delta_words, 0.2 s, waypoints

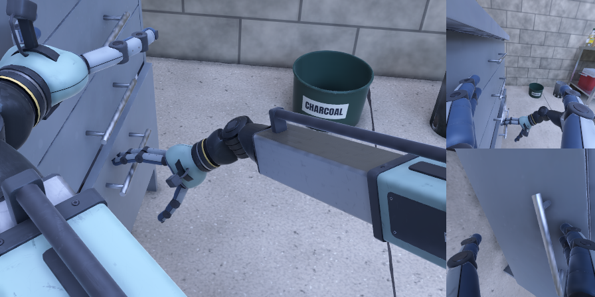R -150 738 770, -79 60 9, -55 -77 33, 126, tips 0 -75 146, 12 73 147, -12 74 147. L -158 297 575, 21 7 98, 98 -3 -21, 126, tips 0 75 145, 12 -74 147, -12 -74 147. Camera 910, 1 64 77, 100 -1 0

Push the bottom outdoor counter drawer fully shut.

R left 22 up 1 away 3 tipaway 0t500500500i500504498 L right 0
